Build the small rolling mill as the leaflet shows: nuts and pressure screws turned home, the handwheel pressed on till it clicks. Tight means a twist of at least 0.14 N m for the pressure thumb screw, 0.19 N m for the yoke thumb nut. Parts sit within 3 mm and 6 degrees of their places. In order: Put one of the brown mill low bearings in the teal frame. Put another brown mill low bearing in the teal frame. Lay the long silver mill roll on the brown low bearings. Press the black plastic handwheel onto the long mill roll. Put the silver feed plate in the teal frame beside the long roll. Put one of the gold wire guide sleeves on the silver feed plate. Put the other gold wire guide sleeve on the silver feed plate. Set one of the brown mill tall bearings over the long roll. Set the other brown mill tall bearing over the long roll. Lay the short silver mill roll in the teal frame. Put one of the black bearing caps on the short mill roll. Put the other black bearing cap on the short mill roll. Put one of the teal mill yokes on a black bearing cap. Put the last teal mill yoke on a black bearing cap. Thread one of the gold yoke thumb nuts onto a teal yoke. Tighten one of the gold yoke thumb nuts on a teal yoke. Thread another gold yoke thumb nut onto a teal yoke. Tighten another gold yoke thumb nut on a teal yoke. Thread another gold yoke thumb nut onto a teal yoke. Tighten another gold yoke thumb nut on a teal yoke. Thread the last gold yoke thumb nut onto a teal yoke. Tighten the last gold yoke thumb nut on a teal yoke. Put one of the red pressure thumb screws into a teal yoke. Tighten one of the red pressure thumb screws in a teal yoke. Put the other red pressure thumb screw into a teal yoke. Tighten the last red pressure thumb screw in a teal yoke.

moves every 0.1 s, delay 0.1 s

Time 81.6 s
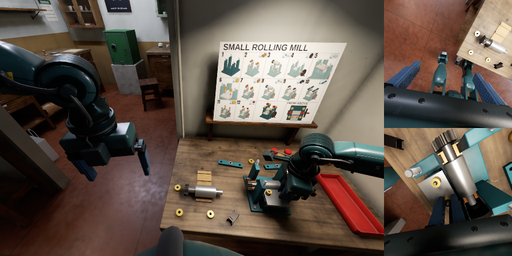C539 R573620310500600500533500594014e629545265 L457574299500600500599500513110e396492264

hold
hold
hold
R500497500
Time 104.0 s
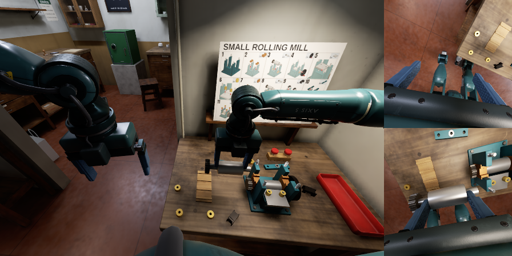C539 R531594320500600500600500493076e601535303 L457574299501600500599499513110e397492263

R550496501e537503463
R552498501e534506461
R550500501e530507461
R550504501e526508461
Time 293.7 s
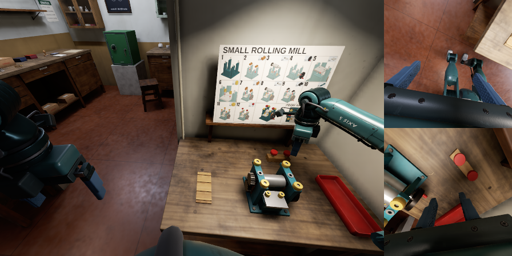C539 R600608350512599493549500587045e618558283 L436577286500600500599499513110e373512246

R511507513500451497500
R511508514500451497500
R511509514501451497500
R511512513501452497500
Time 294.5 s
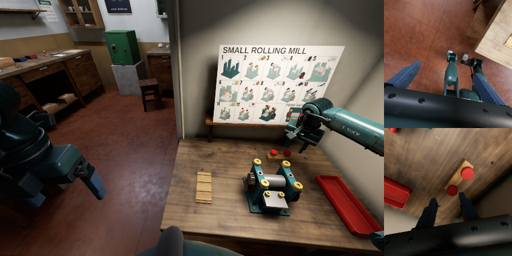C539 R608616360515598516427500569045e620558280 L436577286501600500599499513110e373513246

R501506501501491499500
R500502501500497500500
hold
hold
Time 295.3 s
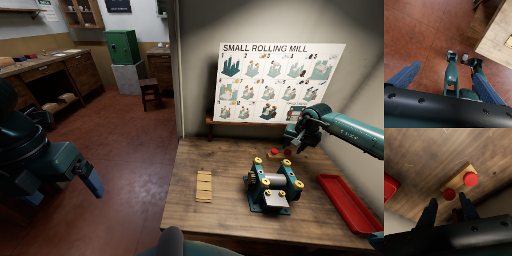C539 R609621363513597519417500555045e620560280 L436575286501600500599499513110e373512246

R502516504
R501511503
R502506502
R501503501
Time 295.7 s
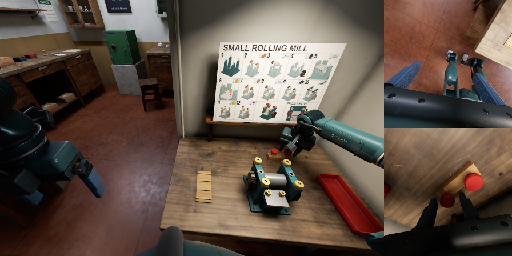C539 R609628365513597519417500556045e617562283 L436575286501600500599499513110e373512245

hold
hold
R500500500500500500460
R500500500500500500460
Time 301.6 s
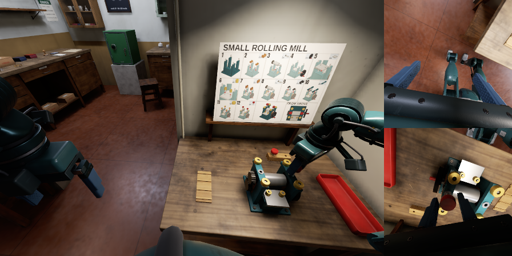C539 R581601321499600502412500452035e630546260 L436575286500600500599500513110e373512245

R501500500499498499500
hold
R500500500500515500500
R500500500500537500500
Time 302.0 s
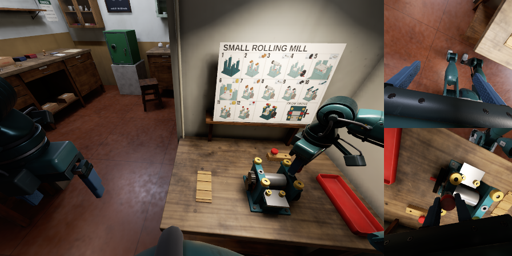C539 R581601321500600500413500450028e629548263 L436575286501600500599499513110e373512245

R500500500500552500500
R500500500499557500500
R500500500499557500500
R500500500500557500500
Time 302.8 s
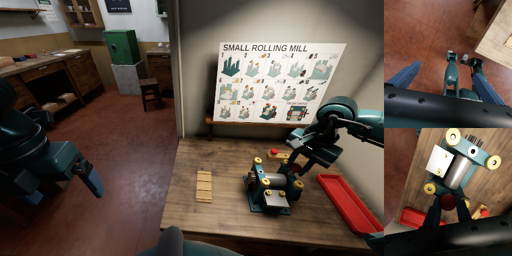C539 R581601321500600500449500586028e629548263 L436575286501600500599499513110e373512246

R500500500499558500500
R500500500499557500500
R500500500499557499500
R500500500499558500500
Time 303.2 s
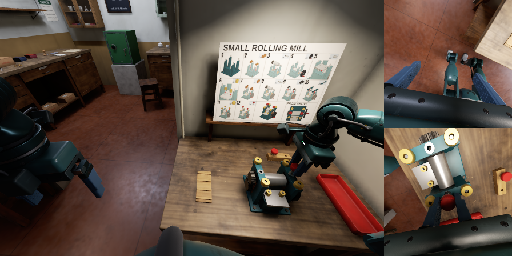C539 R581601321500600500529500596028e629549263 L436575286501600500599499513110e373512246

R500500500500557500500
R500500500500557500500e500497501
R500500500499557500500
R500500500500557500500
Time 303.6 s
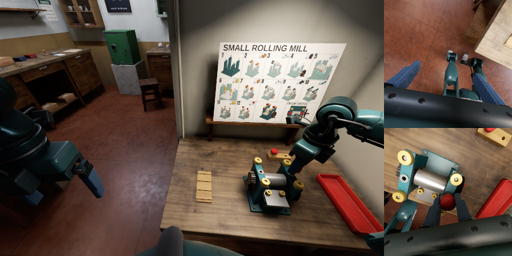C539 R581601321500600500590500543028e629548263 L436575286500600500599499513110e373512246

R500500500500558500500
R500500500499557500500
R500500500499557500500
R500500500500557500500
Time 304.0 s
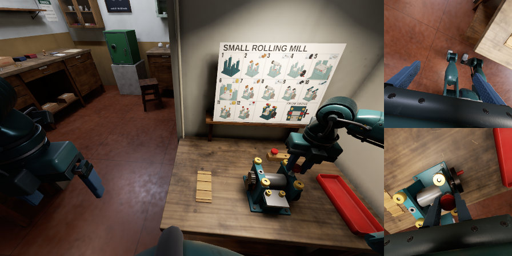C539 R581601321500600500593500462028e629548263 L436575286500600500599499513110e373512246

R500500500500557500500
R500500500500557500500
R500500500499557500500
R500500500499557500500
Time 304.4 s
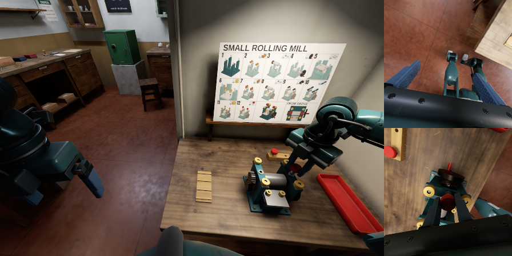C539 R581601321500600500535500406028e629548263 L436575286501600500599499513110e373512246

R500500500500557500500
R500500500500557500500
R500500500499543500500
R500500500499520500500
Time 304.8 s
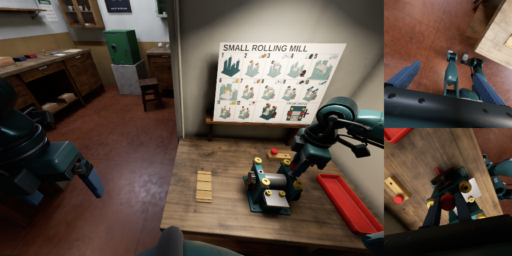C539 R581601321500600500456500410028e629549263 L436575286501600500599499513110e373512246

hold
hold
R500500500500500500511
hold
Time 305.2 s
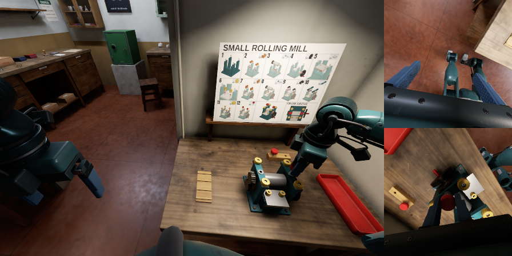C539 R581601321500600500448500415028e629549263 L436575286501600500599499513110e373512246

hold
hold
R500500500499495500500
R500500500499475500500
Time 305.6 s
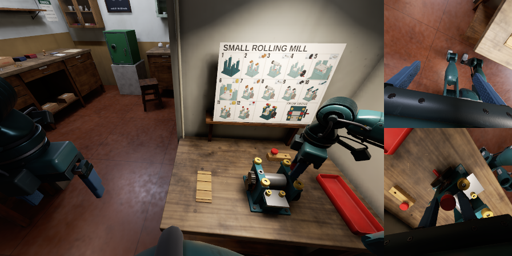C539 R581601321500600500448500414039e629549263 L436575286501600500599499513110e373512246

R500500500500455500500
R500499500500445500500
R500499500500443500500e501497500
R500499500500443500500
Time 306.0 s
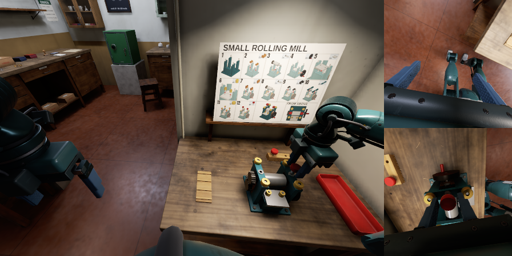C539 R581601321500600499510499400039e629549264 L436575286500600500599499513110e373512246

R501499500501444500500
R500500500500443500500
R500500500500444500500
R500500501500443501500
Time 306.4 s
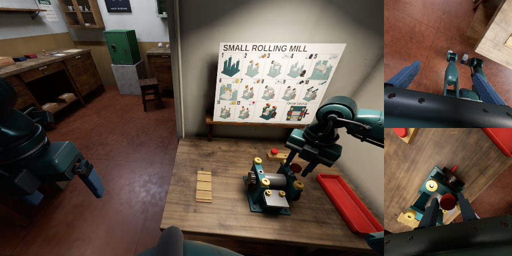C539 R581601321501600500579499439039e629548263 L436575286500600500599499513110e373512246

R500500500500443501500
R500500500500443500500
R500500500500443500500
R500500500500443500500
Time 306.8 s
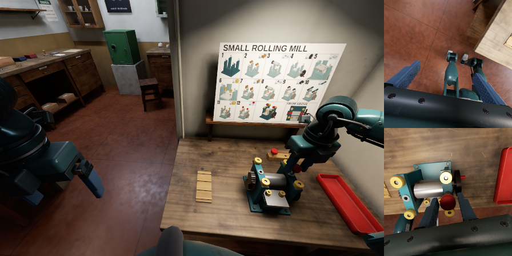C539 R581601321500600500599500517039e629549263 L436575286500600500599499513110e373512246

R500500500500444500500
R500500500500443500500
R500500500500443500500
R500500500500443501500
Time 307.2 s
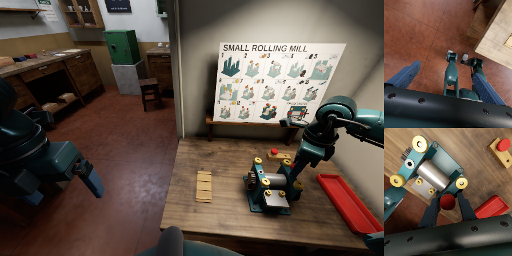C539 R581601321501600500554500584039e629549264 L436575286501600500599499513110e373512246

R500500500500444501500
R500500500500443500500
R500500500500443500500e500497502
R500500500500444500500
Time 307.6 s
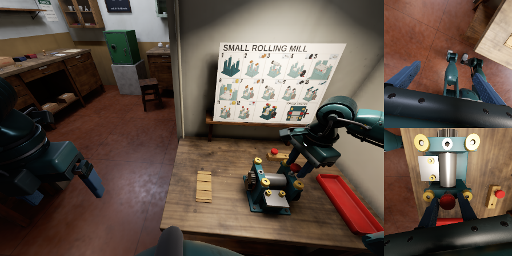C539 R581601321500600500476500597039e629549263 L436575286501600500599499513110e373512246

R500499500500444500500
R500500500500444500500
R500500500500443500500
R500500500500443500500
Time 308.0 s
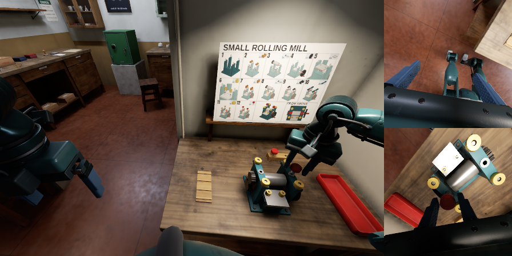C539 R581600321500600500413500549039e629548263 L436575286501600500599499513110e373512245

R500500500500443500500
R500500500500444500500
R500500500500448500461
R500500500500468500500
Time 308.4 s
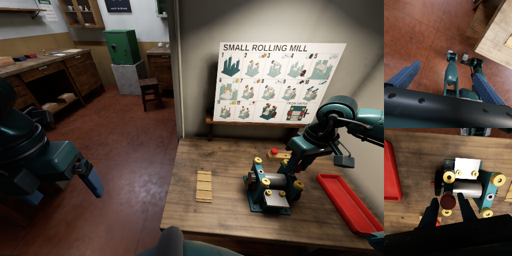C539 R581600321500600500405500470039e629548263 L436575286501600500599499513110e373512245

hold
hold
hold
hold
R500500500500505500500
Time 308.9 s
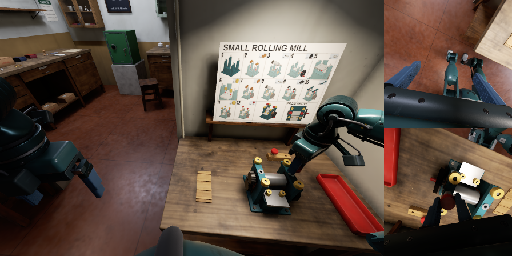C539 R581600321500600500412500452029e629548263 L436575286501600500599499513110e373512246

R500500500500525500500
R500500500500545500500
R500500500500555500500
R500500500500557500500
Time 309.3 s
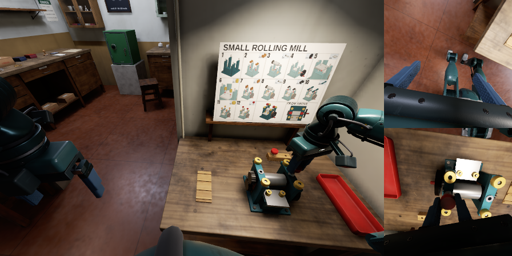C539 R581600321500600500401500484029e629548263 L436575286501600500599499513110e373512245

R500500500500556500500
R500500500500557500500
R500500500500557500500
R500500500500557500500
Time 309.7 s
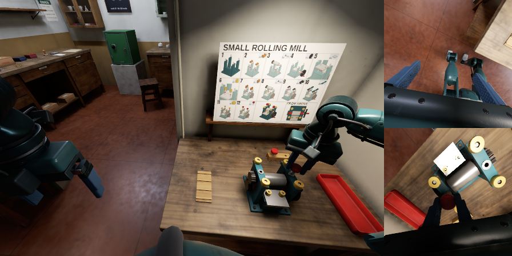C539 R581600321500600500421500561029e629549263 L436575286500600500599499513110e373512245

R500500500500557500500
R500500500500557500500e500497501
R500500500500557500500
R500500500500557500500
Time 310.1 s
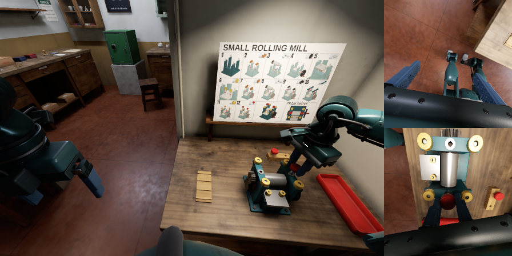C539 R581600321500600500491500600029e629548263 L436575286500600500599499513110e373512246

R500500500500557500500
R500500501500556500500
R500500501500557500500
R500500501500557500500
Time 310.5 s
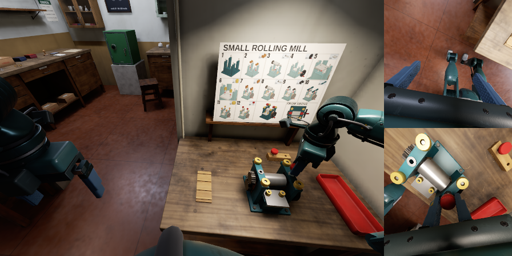C539 R581601321500600500567500574029e629548263 L436575286500600500599499513110e373512246

R500500501500557500500
R500500501500557500500
R500500501500557500500
R500500501500557500500
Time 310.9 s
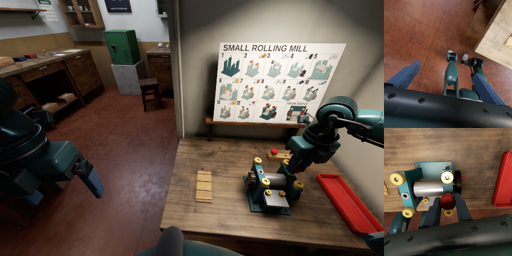C539 R581601321500600500600500502029e629548263 L436575286501600500599499513110e373512246

R500500501500556500500
R500501501500557500500
R500501501500557500500
R500501501500556500500
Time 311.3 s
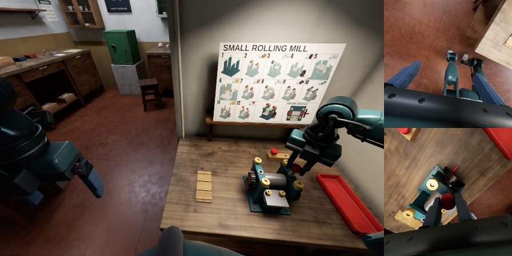C539 R581601321500600500569500427029e629549263 L436575286501600500599499513110e373512246

R500501501500557500500
R500501501500557500500e500497502
R500501500500557500500
R500501500500551500500
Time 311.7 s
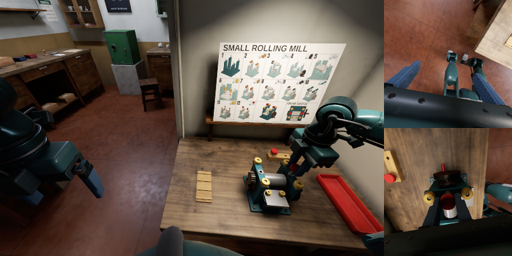C539 R581601321500600500494500400029e629548264 L436575286501600500599499513110e373512246

R500501500499531500500
R500500500499512500500
hold
hold
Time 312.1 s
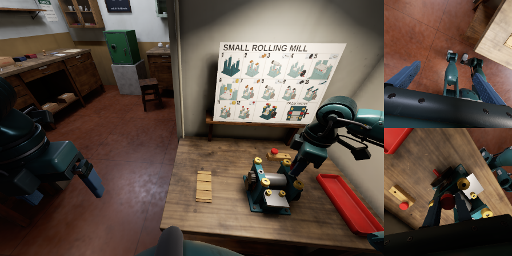C539 R581601321500600500448500415029e629548263 L436575286501600500599499513110e373512246

R500500500500500500511
hold
hold
hold
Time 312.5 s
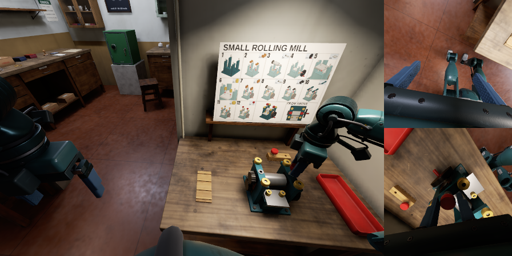C539 R581601321500600500447500415040e629548263 L436575286501600500599499513110e373512246

R500500500500494500500
R500500500500475500500
R500500500500455500500
R500500500500445500500
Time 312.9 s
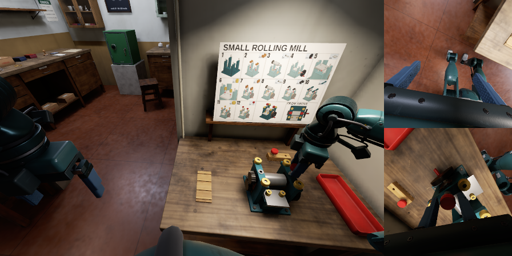C539 R581601321500600500460500408040e629548263 L436575286501600500599499513110e373512246

R500501500500443500500
R500501500500443500500
R500500500500443500500
R500500500500443500500
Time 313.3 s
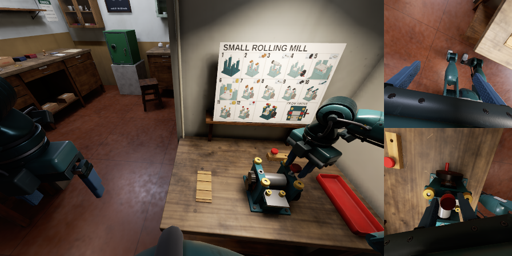C539 R581601321500600500539500408040e629548263 L436575286501600500599499513110e373512246

R500500500500443500500
R500500500500444500500
R500500500500444500500
R500500500500443500500
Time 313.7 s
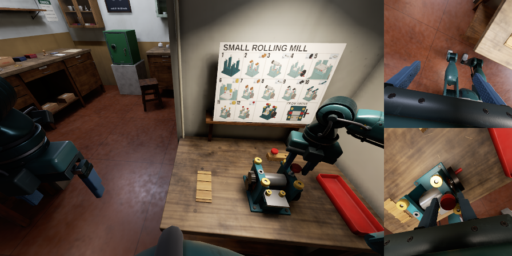C539 R581601321500600500594500466040e629548263 L436575286501600500599499513110e373512245

R500500500500443500500
R500500500500444500500
R500500500500444500500
R500500500500444500500
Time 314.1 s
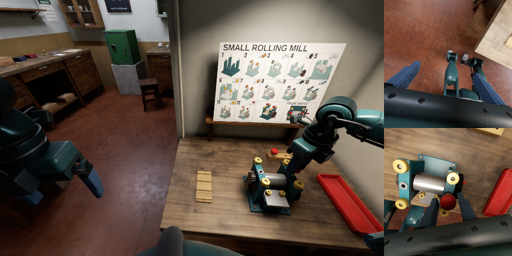C539 R581601321500600500589500546040e629549263 L436575286501600500599499513110e373512245

R500500500500443500500
R500500500500444500500e501496500
R500500500499443500500
R500499500500444501500
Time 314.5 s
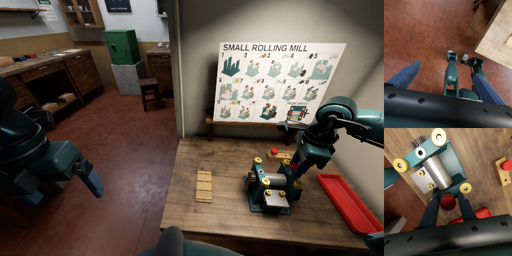C539 R581601321501600500527500596040e629548263 L436575286501600500599499513110e373512245

R500500500500443501500
R501500500500443500500
R500500500500443500500
R500500500500444500500
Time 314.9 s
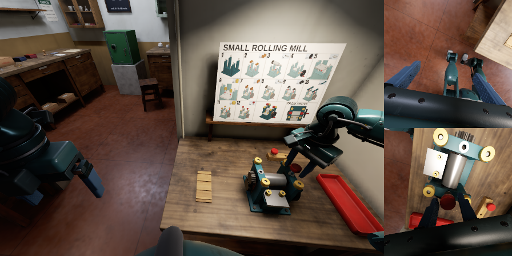C539 R581601321500600500447500585040e629548263 L436575286500600500599499513110e373512246

R500500500500443500500
R500500500500443500500
R500500500500443500500
R500500500500444500500
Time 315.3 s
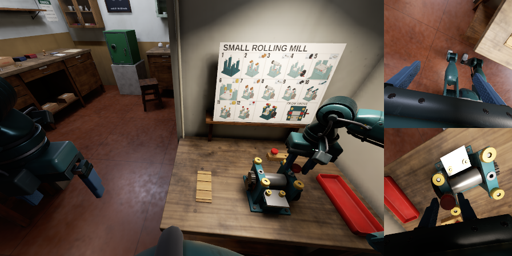C539 R581601321500600500402500519040e629548263 L436575286501600500599499513110e373512246

R500500500500448500461
R500500500500468500500
R500500500500488500500
hold
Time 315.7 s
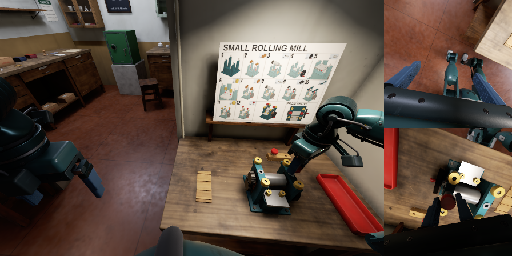C539 R581601321500600500411500454030e629548263 L436575286501600500599499513110e373512245

R500500500500505500500
R500500500500525500500
R500500500500546500500
R500500500500555500500
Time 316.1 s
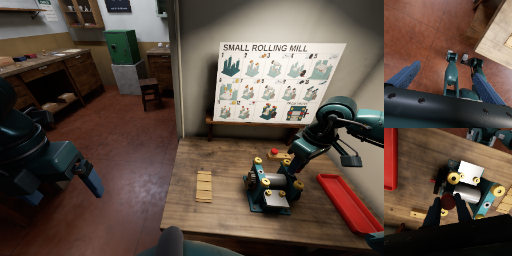C539 R581601321500600500406500466029e629548263 L436575286501600500599499513110e373512245

R500500500500556500500
R500500500500556500500
R500500500500557500500
R500500500500557500500
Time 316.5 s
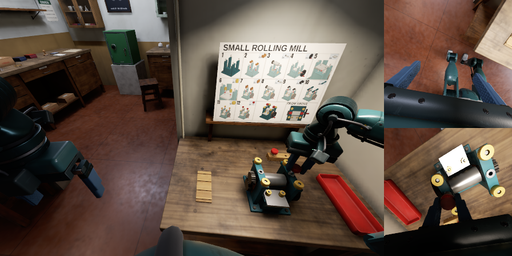C539 R581601321500600500410500544029e629549263 L436575286501600500599499513110e373512245

R500500500500557500500
R500500500500557500500e500497501
R500500500500556500500
R500500500499557500500
